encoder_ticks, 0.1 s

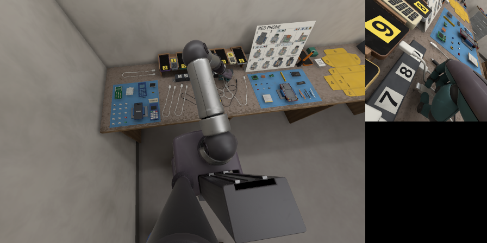R joints -8 73 -37 75 -8 32 93, 602 -258 16, 2 -5 -100, 0 -100 5, 3, tips 18 33 106, 18 58 109, 6 45 63, -10 43 56, -22 42 51. Torso joints 733. Base. Camera -2 146 793, 36 -5 -93, -13 -99 0
1958,2880,1624,2904,1962,2414,3110,3,18,33,106,18,58,109,6,45,63,-10,43,56,-22,42,51,733,0,0,2048

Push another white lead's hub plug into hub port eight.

1902,2944,1559,2861,1942,2483,3172,0,19,45,100,21,42,100,6,45,63,-10,43,56,-22,42,51,733,0,0,2048
